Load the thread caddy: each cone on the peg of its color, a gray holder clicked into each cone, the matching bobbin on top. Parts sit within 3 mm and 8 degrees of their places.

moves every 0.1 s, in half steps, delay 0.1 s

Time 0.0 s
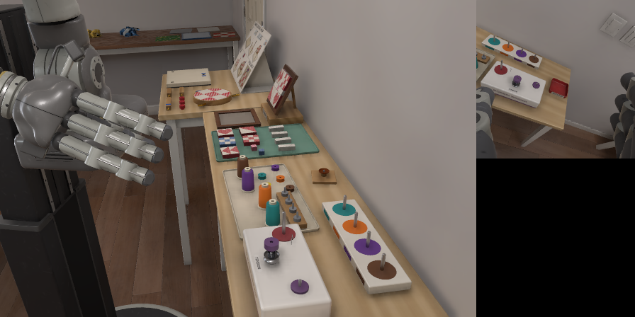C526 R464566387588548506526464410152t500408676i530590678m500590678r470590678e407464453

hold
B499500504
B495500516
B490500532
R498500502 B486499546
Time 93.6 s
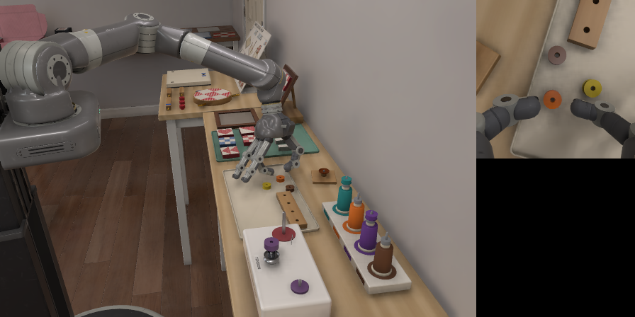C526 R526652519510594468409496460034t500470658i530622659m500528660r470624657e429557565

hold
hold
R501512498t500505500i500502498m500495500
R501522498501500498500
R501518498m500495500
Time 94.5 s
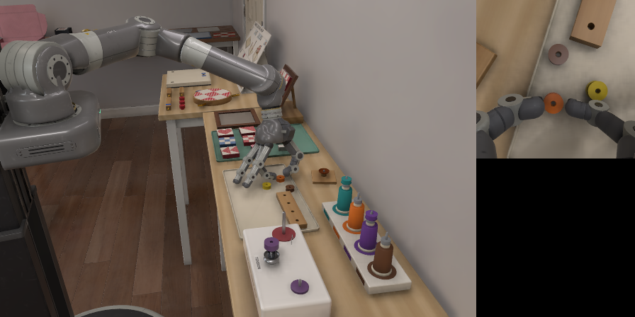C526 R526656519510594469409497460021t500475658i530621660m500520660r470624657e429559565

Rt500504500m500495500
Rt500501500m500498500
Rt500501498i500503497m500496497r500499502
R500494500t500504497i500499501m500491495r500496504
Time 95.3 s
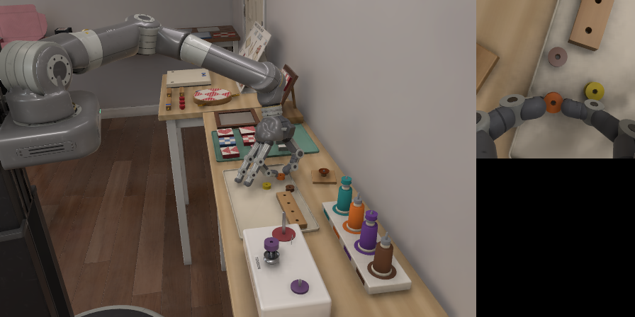C526 R527653518510594469409497460016t500477658i530617664m500516660r470619662e429557565

R541452429i500495503r500492506
R548452418i500499501r500492505e555474466
R547454416i500501499r500492505e557476462
R546456418r500492505e558476458
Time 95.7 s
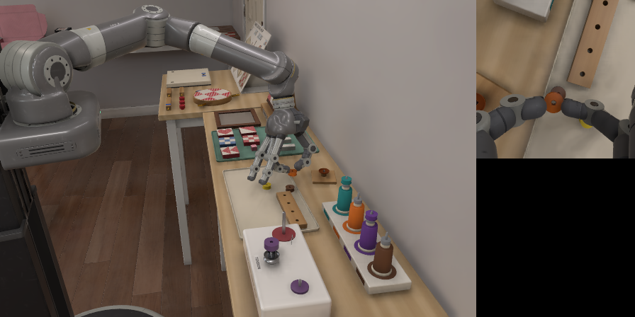C526 R535643504510594469409497460016t500477658i530605672m500517660r470610669e439551560

R547454416r500492505e559474452
R549456416e555480451
R547456416e554484449
R547456416
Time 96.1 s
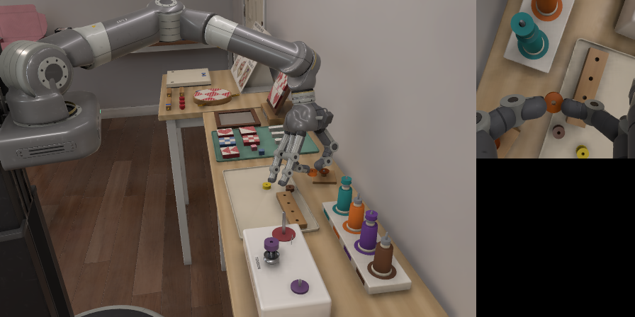C526 R546633485510594469409496460016t500477658i530603673m500517660r470600674e452545549

R549458414
R549460414
R547462416
R546474420
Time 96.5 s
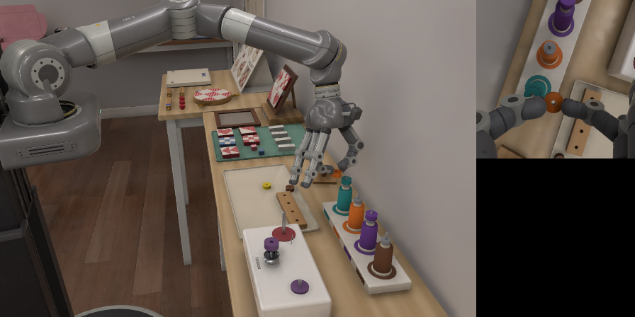C526 R556623467510594469409496460016t500477658i530603674m500517660r470599675e464542535

R541492429
R523520457
R508536488
R499524504
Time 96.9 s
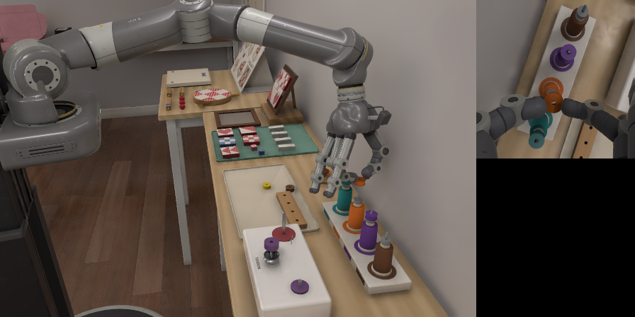C526 R564622452509595469409496460016t500477658i530603674m500517660r470599675e473542522

R499508504
hold
hold
hold
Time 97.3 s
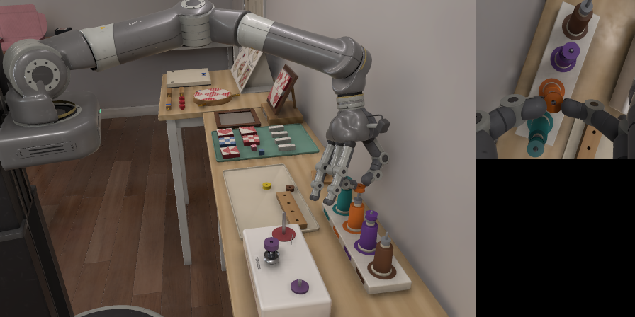C526 R565625452510594469409496460016t500477658i530603674m500517660r470599675e473544522

R499502502
R499506502
R500510500
R500510500
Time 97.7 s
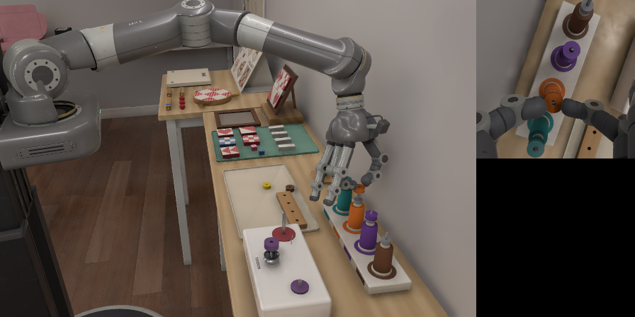C526 R565626452510594469409497460016t500477658i530603674m500517660r470599675e473544523

R498510499
R498510499
R500512500
R500512500
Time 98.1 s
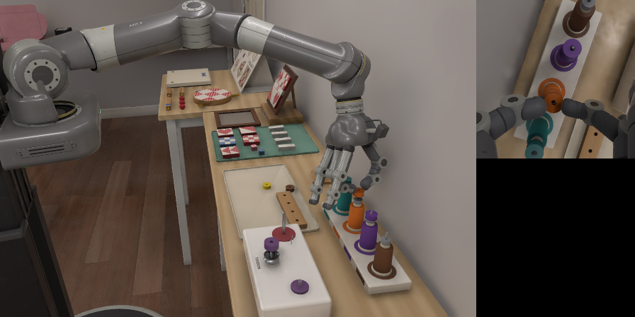C526 R564628452510594469409496460016t500477658i530603674m500517660r470599675e473545523

R500510500
R500508500e502510501
R500506500e502510501
Re499506502
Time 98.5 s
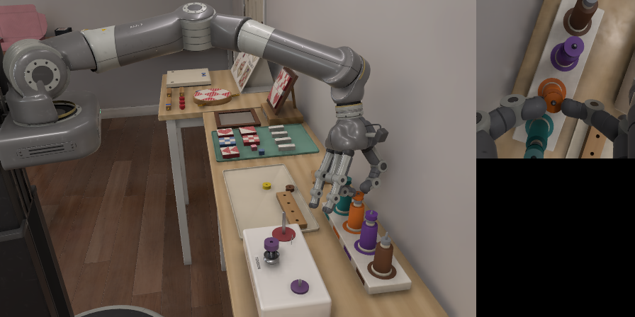C526 R564630452510594469409497460016t500477658i530603674m500517660r470599675e473547523

hold
hold
Rm500488494r500501499
R500502500t500504498i500502499m500494497
Rt500499500i500501500m500500501r500501500
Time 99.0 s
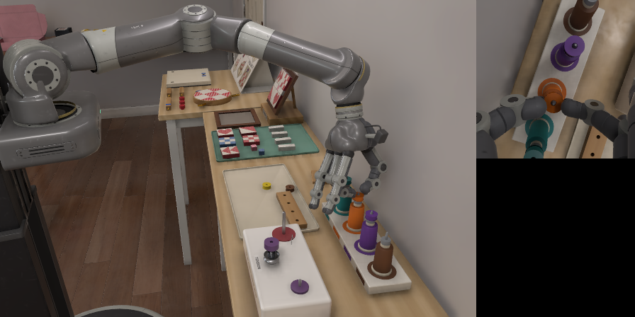C526 R564631452510594469409497460016t500477658i530603674m500517660r470599675e473548523

R500500500t500498500m500502500r500500501
R500496500t500496500m500503500r500499501
R500480500t500494500i500504498m500507499r500503498
R497462503t500493500i500512492m500510500r500511492
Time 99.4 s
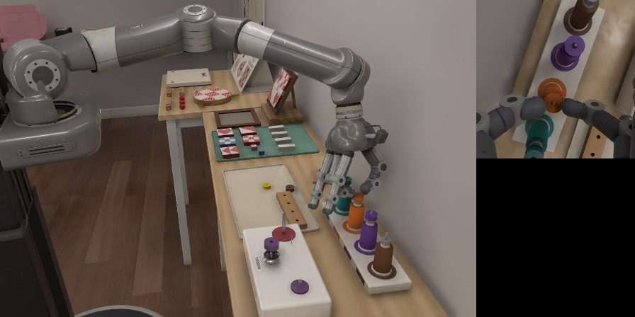C526 R564631452510594469409497460018t500476658i530603673m500518661r470600675e473548523

R483458524t500496500i500515489m500508500r500512492
R469466551i500510492m500505500r500517488
R456492575i500505496r500515489
R447518585i500505496r500512491
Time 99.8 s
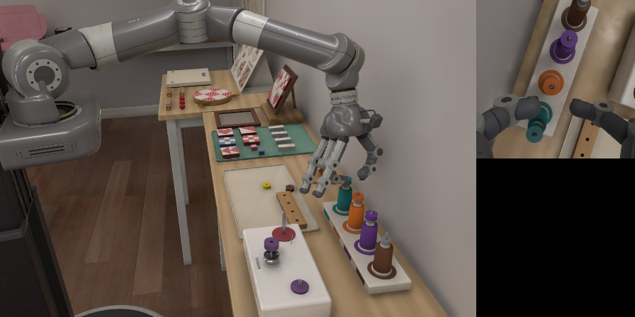C526 R561623458511594469409497459033t500470658i530614666m500527661r470612667e469542528

R444534588499500502500i500506495
R446538587r500503497e443520569
R446540587i500505496
R447542585i500505496r500502498
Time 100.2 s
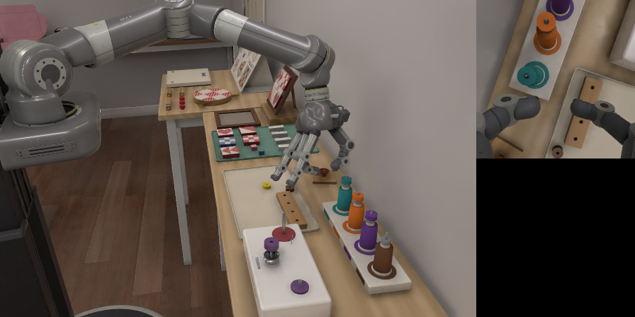C526 R549629477511594469409497459034t500470658i530616665m500528660r470623659e456543545

R447544583i500505496r500504496
R447546583i500505496
R451554576i500505495
R461560564
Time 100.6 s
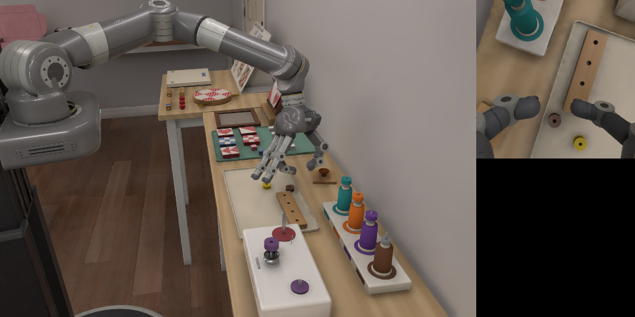C526 R537638496511594468409497459034t500470658i530620661m500528660r470622660e443548557

R477558535i500504496
R492550512i500503497e495534505
R500528500i500503497
hold
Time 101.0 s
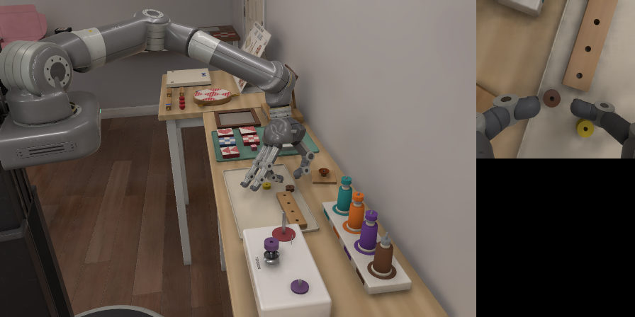C526 R532651505510594468409496459034t500470658i530620661m500528660r470622660e437555561

Ri500503497
Ri500503497
Ri500506495
hold
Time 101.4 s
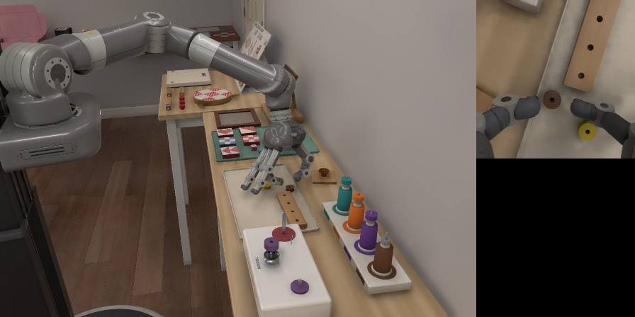C526 R532652505510594469409496459034t500470658i530618663m500528660r470622660e437556561

R501506498500498500500t500505500m500495500r500503497
R503518497
R502522499m500495500
R502514501t500503500m500495500
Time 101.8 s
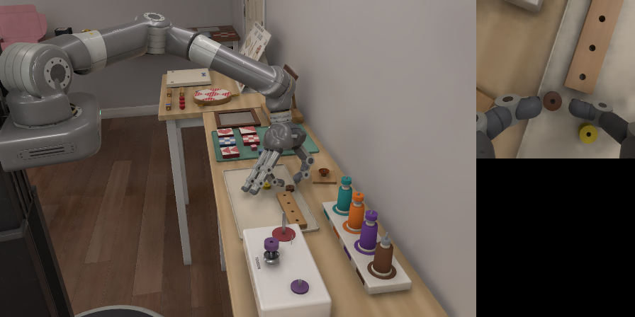C526 R532654504510594469409496459028t500473658i530624658m500524660r470621660e438557561

R500506500t500503500m500495500
Rm500495500
Rt500504500m500495500
Rt500504500m500495500
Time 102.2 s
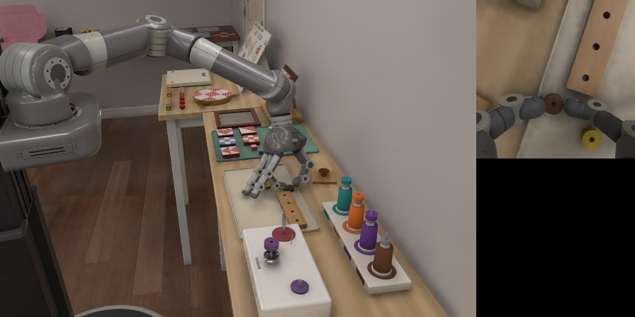C526 R532656504510594469409496459019t500476658i530624657m500519660r470621660e438558560

Rt500500499m500499499
Rt500502498i500499501m500494497r500502498
R500496500t500505496i500495504m500490494r500498501
R500490500t500507496i500491508m500488494r500494504
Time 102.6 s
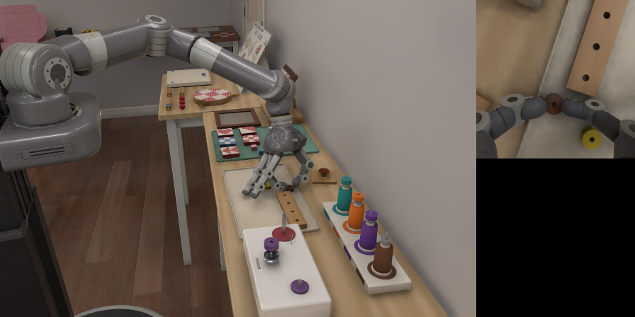C526 R532656504510594469409496459017t500477659i530624658m500517661r470620661e438558560

R500476500r500493505
R500458500t500508496i500492506m500487493r500495503
R507444483i500492506r500498501
R520436454i500492505r500501499
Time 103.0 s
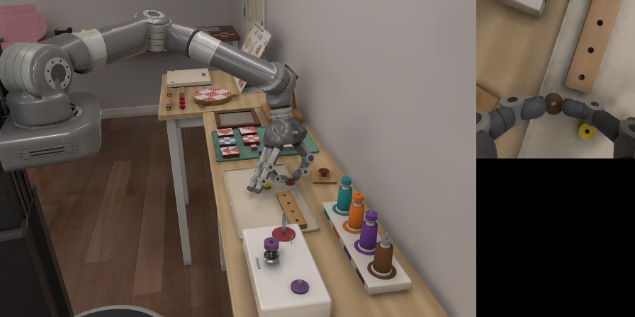C526 R532649504511594469409497458017t500477659i530614666m500517660r470606671e437554561

R531438428499498502500i500492505r500503498
R537448415499496502500e550470462
R538456409500496500500i500494504e554476457
R540460405501496498500e556472449
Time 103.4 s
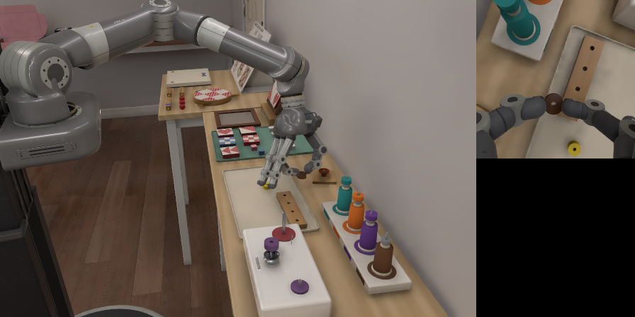C526 R539636488510594469410496457017t500477659i530606671m500517660r470604673e445546555

R540464403500496500500e555476445
R540464403500496500500i500499500r500503498e554482443
R540464405500496500500i500501499
R538466405501496498500
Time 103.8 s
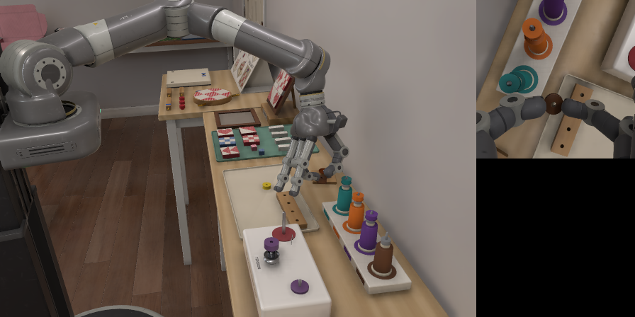C526 R548628467511595469411496454017t500477659i530601674m500517660r470605673e458541542

R540466403501496498500i500498501
R540468403498496499500
R540470403498496499500
R540472403501496498500
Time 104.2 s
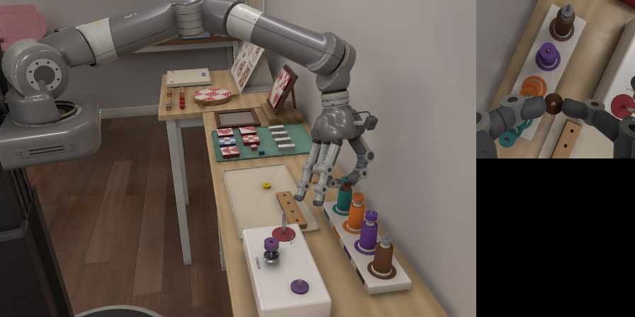C526 R557621445512594469413495451017t500477659i530600674m500517660r470604673e469537526

R540472403501496498500
R541476401501496498500e536506410
R538494409501496498500e530518415
R532522424499496498500
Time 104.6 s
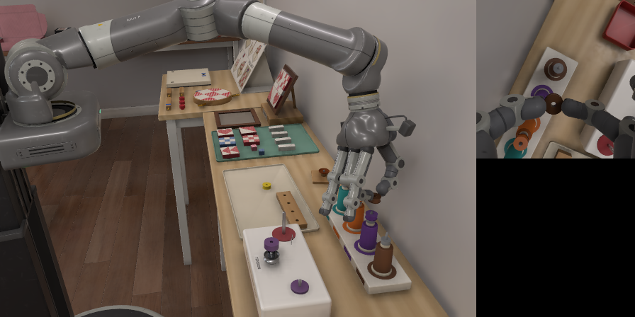C526 R566615424513595470414496449017t500477659i530600675m500517660r470604673e478537507

R521542450
R509548482
R502538501
R499516504
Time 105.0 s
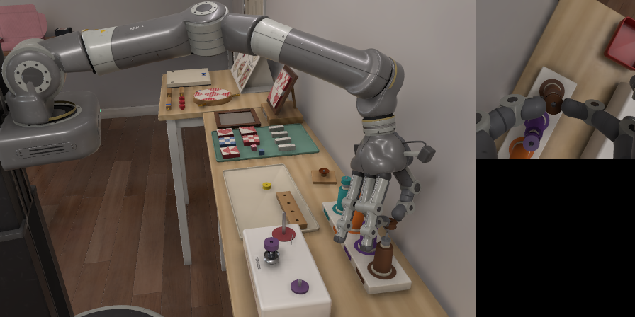C526 R570624415514595470415496448017t500477659i530600675m500517660r470604673e483543495

hold
hold
R500500500
R498502499
R494506498
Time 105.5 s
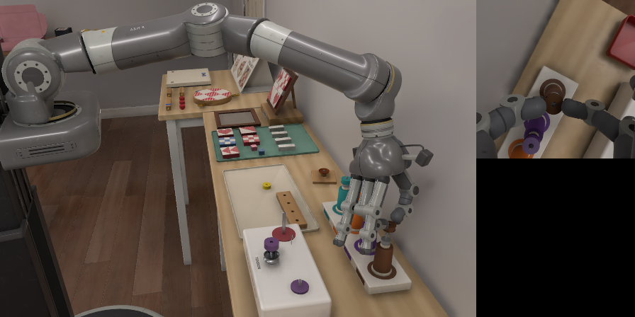C526 R570625415514594470415496448017t500477659i530600675m500517660r470604673e482544495

R494508498
R498510499
R500512500
R500512500
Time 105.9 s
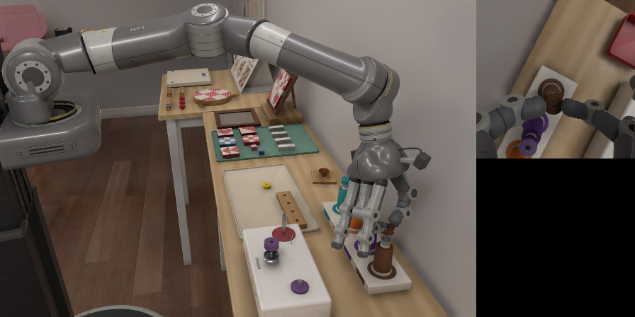C526 R569627415514594470415496448017t500477659i530600675m500517660r470604673e482544496

R500510500
R500510500
R500510500
R500510500
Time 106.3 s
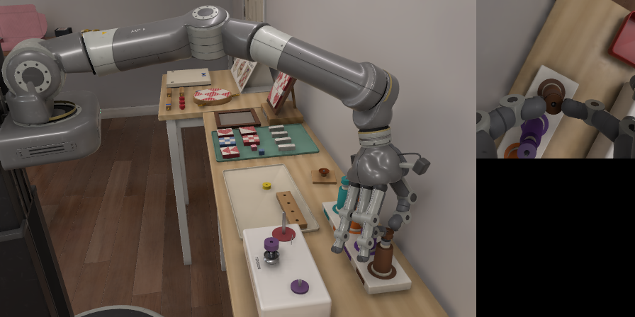C526 R569629415514594470415496448017t500477659i530600675m500517660r470604673e483546495

R500508500
hold
R500502500
hold
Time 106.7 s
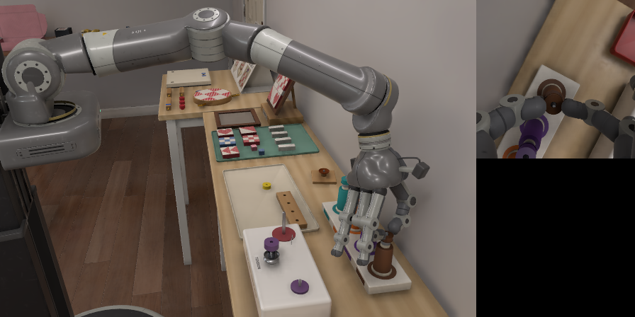C526 R569631415514594470415496448017t500477659i530600675m500517660r470604673e483547495

hold
Rt500506497i500499500m500491496r500502498
R500502500t500502499m500497499r500501500
R500500500t500499500i500501500m500501500
R499496502t500497500i500501500m500502500r500502499
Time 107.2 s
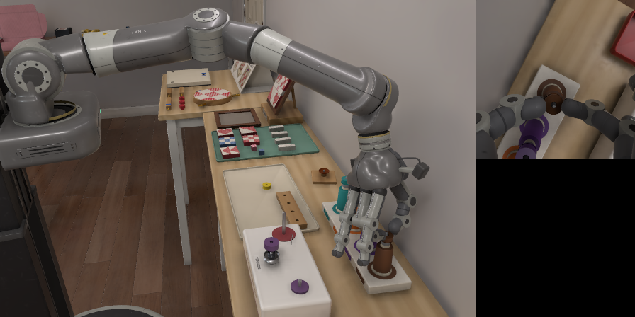C526 R569631415514594470415496448017t500477659i530599675m500517661r470604673e483547495

R497482503500498500500t500496500m500504500
R491462508499494498500t500492500i500506496m500509500r500506496
R478440525494486492500t500486501i500513492m500516500r500511492
R465426542489478487500t500485509i500518487m500522513r500509493e459430592
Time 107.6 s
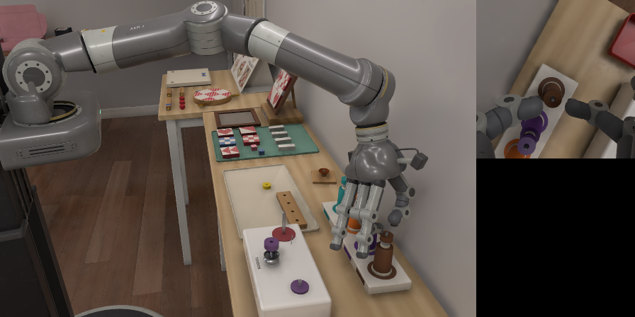C526 R568625416517594470417497445028t500472659i530603673m500523661r470607671e482543497

R456418552486474484500t500477517i500514490m500525517r500510492e442416600
R454418551486474484500t500472515i500512490m500527514r500511491e432408587
R453420549486474484500t500469509i500508494m500526506
R453420549485472485500t500476503i500505496m500523502r500506495
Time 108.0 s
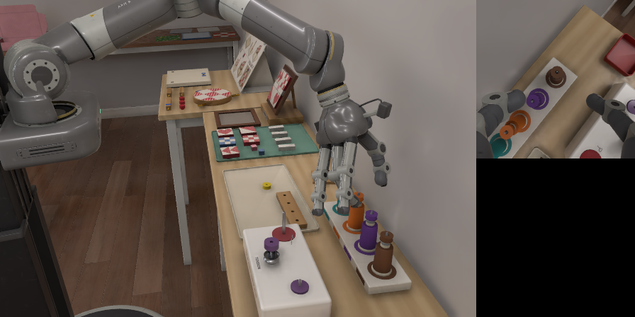C526 R559607427536587466429501429086t500445675i530620660m500554677r470621660e470524517

R454422551485474485500
R458432546488476484500t500494499
R468460532491482489500i500502498
R480488519495490495500
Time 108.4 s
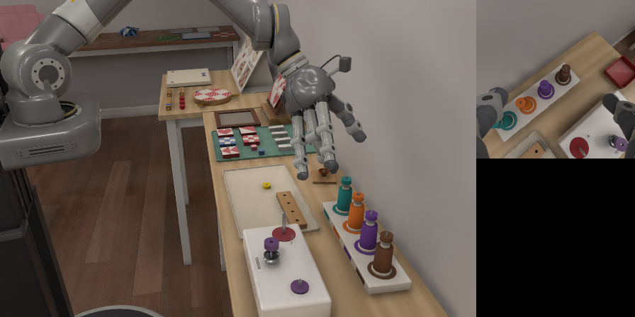C526 R549591437553578466445501417123t500426676i530622660m500573679r470624657e451502526

R495502509498496499500i500504496
hold
R500498500500500500500
Ri500504496
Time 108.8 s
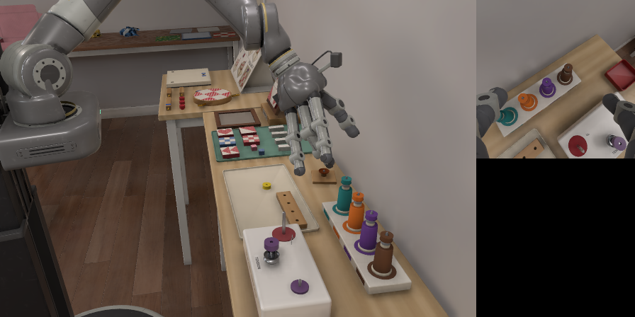C526 R548591439554577467448500415124t500425676i530622660m500573679r470624657e446498526

Ri500503497
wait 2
R501500498
Ri500503497
hold
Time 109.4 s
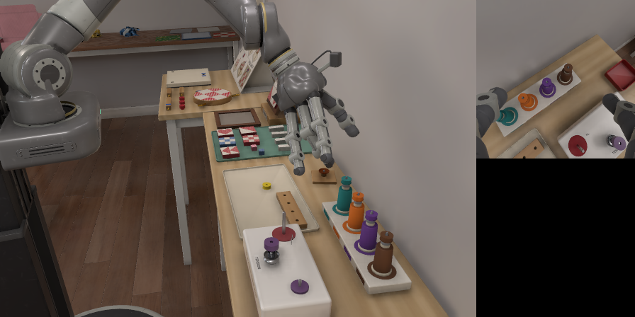C526 R548591439555577467448500415125t500425676i530621660m500573679r470624657e446497526

hold
Ri500503497
hold
Ri500503497
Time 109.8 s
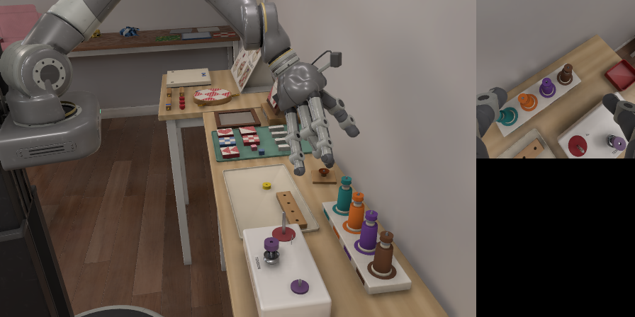C526 R548591439555577467448500415125t500425676i530620661m500573679r470624657e446497526

Ri500503497
Ri500503497
Ri500503497
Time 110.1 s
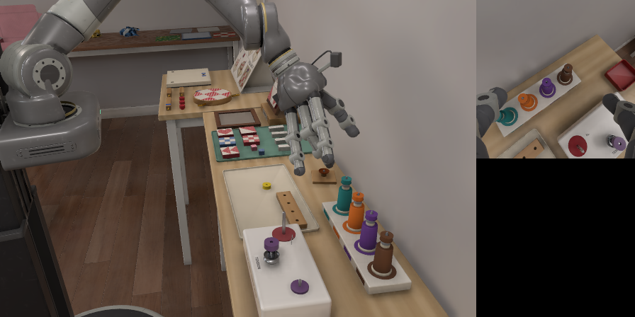C526 R548591439555577467448500415125t500425676i530618663m500573679r470624657e446497526

Ri500503497
hold
Ri500505496
Ri500506495
hold
Ri500505496
Ri500505496
Ri500505496
Ri500503497
done
